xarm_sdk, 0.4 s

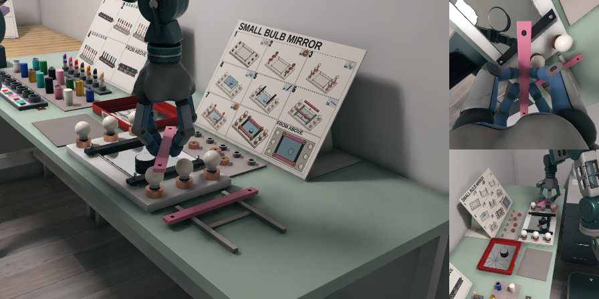R 443 -243 114, 1 -1 -100, 11 -99 1, 28, tips 0 -23 156, 24 0 157, 0 24 156, -23 0 156. Camera -69 -1047 501, 58 72 -38, 79 -62 4
arm.set_servo_cartesian([443.2, -243.4, 114.2, 179.6, -0.4, 6.4])
arm.set_gripper_position(148)
arm.move_thumb(0.0, -23.1, 156.1)
arm.move_index(23.6, 0.0, 156.7)
arm.move_middle(0.0, 23.8, 156.0)
arm.move_ring(-23.1, 0.0, 156.5)

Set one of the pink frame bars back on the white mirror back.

arm.set_servo_cartesian([415.2, -138.4, 111.8, 180.0, -0.2, 32.5])
arm.set_gripper_position(69)
arm.move_thumb(0.0, -10.3, 150.2)
arm.move_index(2.9, 0.0, 146.4)
arm.move_middle(0.0, 4.8, 146.2)
arm.move_ring(-3.2, 0.0, 146.4)
